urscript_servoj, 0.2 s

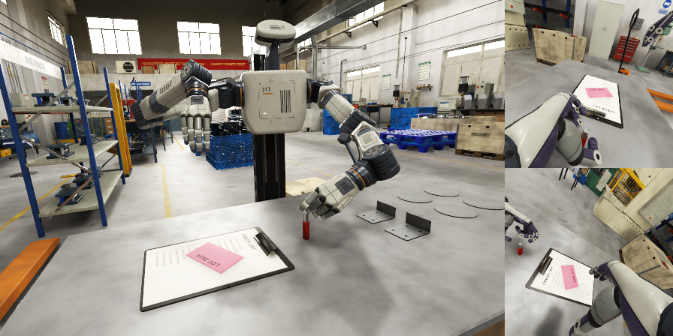R joints 61 64 -48 117 -121 83 -135, 539 -298 257, 0 0 -100, 100 0 0, 96, tips 15 -12 123, 21 106 124, 4 106 125, -13 107 122, -28 104 102. L joints 63 5 -59 30 114 -65 -28, 643 -52 88, -51 -55 -67, -71 71 -4, 29, tips 16 -16 107, 16 -77 108, 6 -44 74, -10 -40 66, -22 -39 60. Torso joints 514. Base. Camera 1259 -257 349, -97 12 -22, 13 99 -5
servoj([1.0641, 1.1215, -0.8359, 2.0490, -2.1075, 1.4524, -2.3582]) # right
rq_move(0) # right
set_thumb([0.015, -0.012, 0.123]) # right
set_index([0.021, 0.106, 0.124]) # right
set_middle([0.004, 0.106, 0.125]) # right
set_ring([-0.013, 0.107, 0.122]) # right
set_little([-0.028, 0.104, 0.102]) # right
servoj([1.1026, 0.0789, -1.0267, 0.5250, 1.9817, -1.1426, -0.4800]) # left
rq_move(177) # left
set_thumb([0.016, -0.016, 0.107]) # left
set_index([0.016, -0.077, 0.108]) # left
set_middle([0.006, -0.044, 0.074]) # left
set_ring([-0.010, -0.040, 0.066]) # left
set_little([-0.022, -0.039, 0.060]) # left
set_torso([0.514])
set_base([0.000, 0.000, 0.0000])

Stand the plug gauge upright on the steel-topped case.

servoj([1.0650, 1.1202, -0.8363, 2.0494, -2.1085, 1.4544, -2.3576]) # right
servoj([1.1255, 0.1716, -1.0127, 0.6558, 1.9726, -1.1778, -0.3882]) # left
rq_move(163) # left
set_thumb([0.015, -0.011, 0.113]) # left
set_index([0.015, -0.084, 0.117]) # left
set_ring([-0.010, -0.041, 0.066]) # left
set_little([-0.021, -0.039, 0.060]) # left
